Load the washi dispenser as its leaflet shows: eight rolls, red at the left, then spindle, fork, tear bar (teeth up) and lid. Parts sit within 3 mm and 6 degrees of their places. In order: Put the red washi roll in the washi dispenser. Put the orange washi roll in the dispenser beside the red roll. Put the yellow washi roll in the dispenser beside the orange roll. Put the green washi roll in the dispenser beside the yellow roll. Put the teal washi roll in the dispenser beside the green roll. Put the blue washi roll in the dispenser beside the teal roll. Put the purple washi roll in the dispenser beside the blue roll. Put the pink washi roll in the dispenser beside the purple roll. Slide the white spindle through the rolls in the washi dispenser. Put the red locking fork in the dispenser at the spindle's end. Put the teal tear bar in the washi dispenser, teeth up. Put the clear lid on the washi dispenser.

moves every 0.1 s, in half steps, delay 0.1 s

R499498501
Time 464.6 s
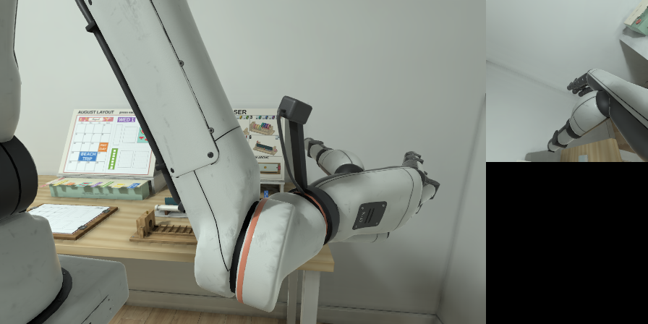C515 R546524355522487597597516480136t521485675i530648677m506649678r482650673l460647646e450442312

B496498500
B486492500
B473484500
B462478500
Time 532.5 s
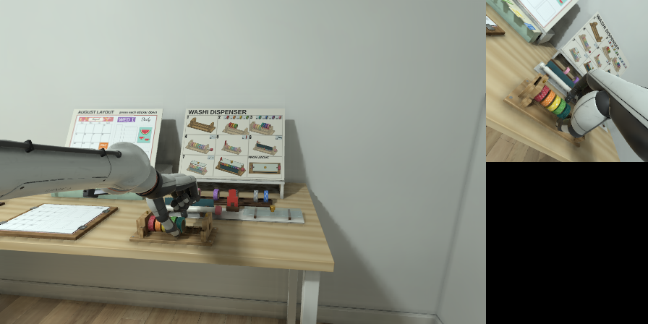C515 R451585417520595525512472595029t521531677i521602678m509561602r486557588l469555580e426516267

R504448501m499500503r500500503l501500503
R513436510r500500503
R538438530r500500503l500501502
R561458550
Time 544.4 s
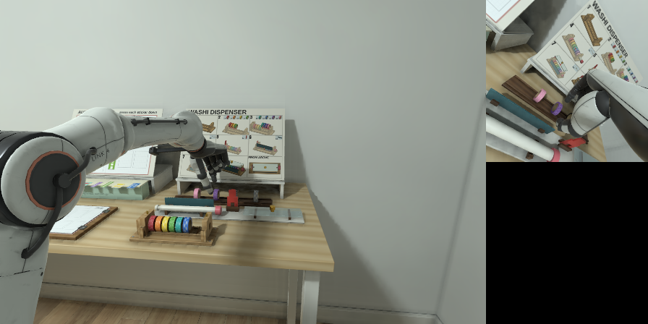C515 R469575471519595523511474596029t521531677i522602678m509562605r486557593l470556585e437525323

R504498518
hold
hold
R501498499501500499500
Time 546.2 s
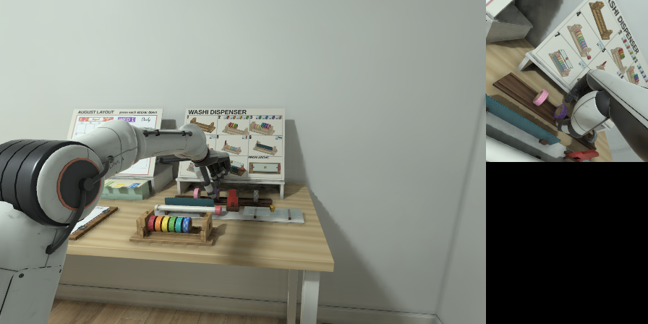C515 R470585475521595525511473595029t521531677i522602678m509562605r486557593l470556585e437526325

R501510499
hold
R500498497
hold
Rt501503500i500496500
Rt501505500i500494500
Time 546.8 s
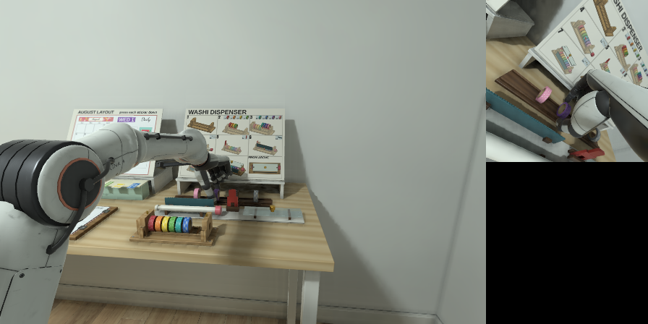C515 R470586475521595525511472595029t521531677i522602678m509562605r486557593l470556585e437526325

Rt500505500i500494500
Rt500504500i500494500
R501496499t500501500i500496499
R501486499t501507499i501491498m500500498r500501498l500500498
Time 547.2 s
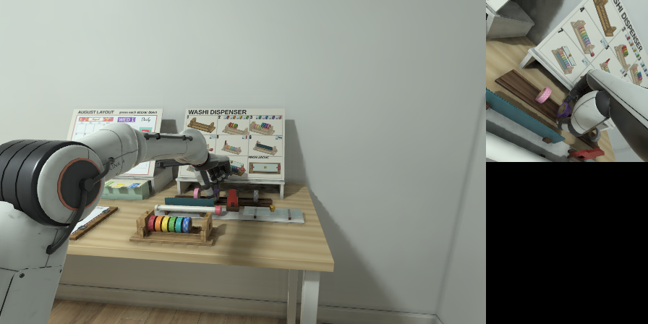C515 R470586475521595525511473595023t521535677i522597679m509561605r486557593l470556585e437526325

R500472494t501513497i502486496m500499495r500500496l501500496
R497454480t501516496i501486496r500500496
R494444460t501517496i501485496m500500495r500500496l501501496
R492450435m500500495r500500496l501501496
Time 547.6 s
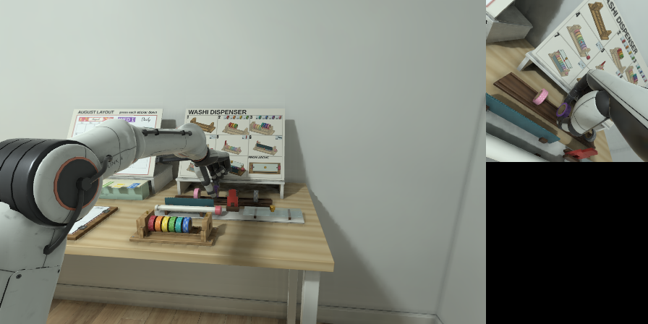C515 R470579472521595525511472595021t522536676i521595678m509561600r486557589l470556581e436524321

R488464414r500500496
R486480404m500500496r500501496l500501497
R485490402m500500496r499501496l500501497
R485498402
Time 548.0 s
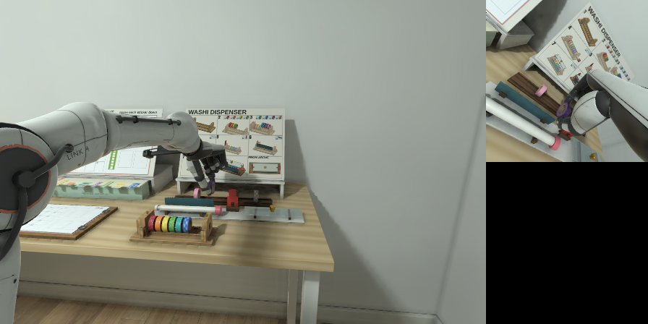C515 R467573454521594526511471595021t522536676i521595678m510561595r487557584l470557577e432517301

R486500401m500501496r499501497l500501497
R488500402
R486500404
R486502407m500502498r500502498l500501499
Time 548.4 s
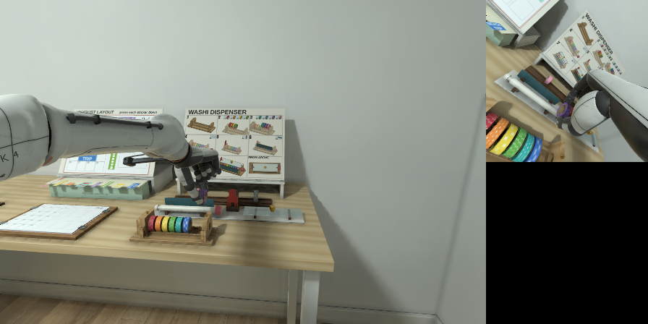C515 R464573433521594527511471595021t522536676i521595678m510562590r486558581l469559573e427515280

R488502414
R492502438
R494500460
R499500482
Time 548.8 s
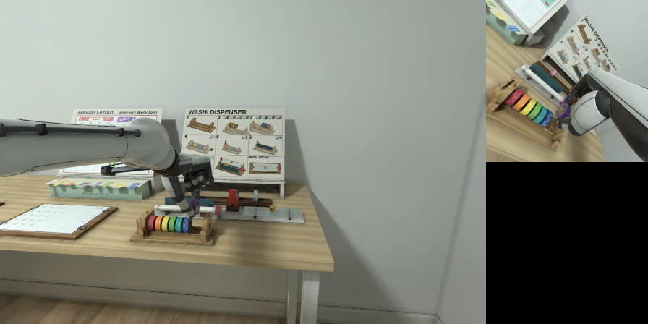C515 R461573417521594526511471595022t522536676i521595678m510564589r486560580l469559573e424516267

hold
hold
R500500500
hold
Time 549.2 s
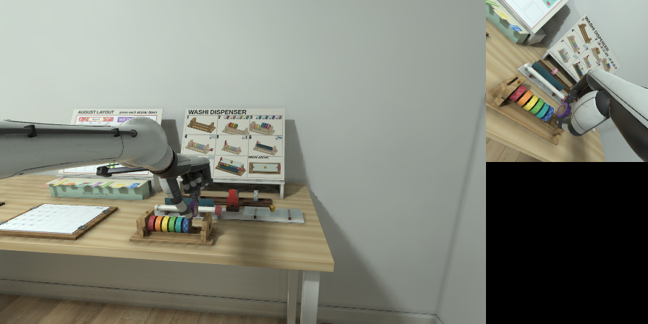C515 R461573415521595525511472595022t522536676i521595678m510564589r486560580l469560573e424516267

hold
R500500500
hold
hold
R500500500
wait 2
R501508499
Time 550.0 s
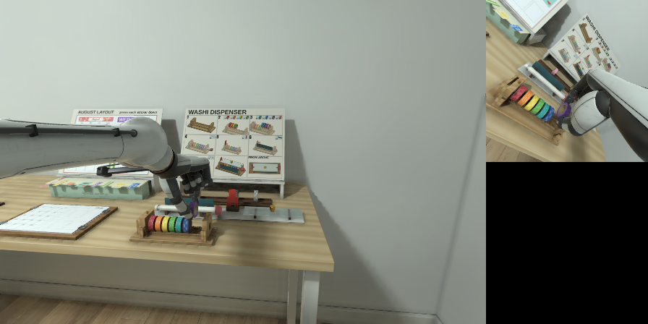C515 R461573416521595525511472595022t522536676i521595678m510564589r486560580l469560573e424516267

R500520500500498500500
R500536500
R501542501t500516497i503485497r499501499
R500538500
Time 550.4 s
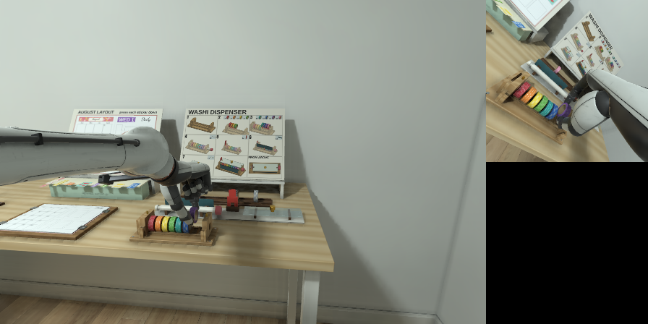C515 R461581416521595525511473596022t521536677i521595678m510564589r486560580l469560573e424516268

R500528500501500499500
R499520499
R500514500
R501508499
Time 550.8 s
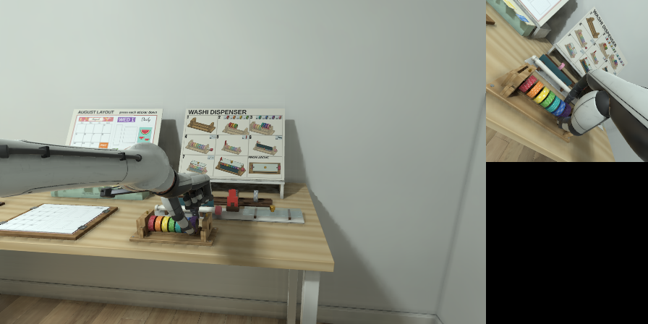C515 R461586416521594525510472595022t521536677i522595678m510564589r485560579l469560573e424516269

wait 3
Rt501508498i501492498
Rt500499500i500499500
Ri500501500
Rt500498500i500501500
Rt500498500i500502500
